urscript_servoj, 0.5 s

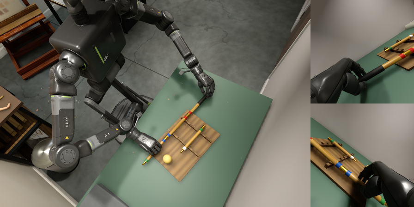R joints 38 60 -94 115 -29 -64 113, 402 -266 819, 41 -2 -91, 90 -12 41, 11, tips 14 32 124, 24 59 126, 4 57 126, -13 55 122, -27 54 109. L joints 32 40 -61 80 24 -3 38, 541 141 818, 36 -39 -85, -79 35 -50, 14, tips 12 -33 123, 21 -63 127, 3 -62 126, -12 -48 116, -28 -55 110. Torso joints 377. Base. Camera 607 -461 1860, -28 37 -89, 90 42 -11
servoj([0.6680, 1.0509, -1.6373, 1.9992, -0.5124, -1.1212, 1.9808]) # right
rq_move(226) # right
set_thumb([0.014, 0.032, 0.124]) # right
set_index([0.024, 0.059, 0.126]) # right
set_middle([0.004, 0.057, 0.126]) # right
set_ring([-0.013, 0.055, 0.122]) # right
set_little([-0.027, 0.054, 0.109]) # right
servoj([0.5626, 0.6935, -1.0700, 1.3973, 0.4151, -0.0563, 0.6709]) # left
rq_move(217) # left
set_thumb([0.012, -0.033, 0.123]) # left
set_index([0.021, -0.063, 0.127]) # left
set_middle([0.003, -0.062, 0.126]) # left
set_ring([-0.012, -0.048, 0.116]) # left
set_little([-0.028, -0.055, 0.110]) # left
set_torso([0.377])
set_base([0.000, 0.000, 0.0000])

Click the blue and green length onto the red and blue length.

servoj([0.6701, 1.0259, -1.6331, 1.9961, -0.5063, -1.1260, 1.9693]) # right
rq_move(255) # right
set_thumb([0.019, 0.069, 0.106]) # right
set_index([0.020, 0.040, 0.118]) # right
set_middle([0.005, 0.046, 0.120]) # right
set_ring([-0.012, 0.049, 0.119]) # right
set_little([-0.027, 0.053, 0.109]) # right
servoj([0.5608, 0.6862, -1.0719, 1.4016, 0.4144, -0.0552, 0.6709]) # left
rq_move(255) # left
set_thumb([0.018, -0.058, 0.114]) # left
set_index([0.021, -0.051, 0.124]) # left
set_middle([0.004, -0.051, 0.122]) # left
set_ring([-0.011, -0.048, 0.116]) # left
set_base([0.000, 0.000, 0.0006])
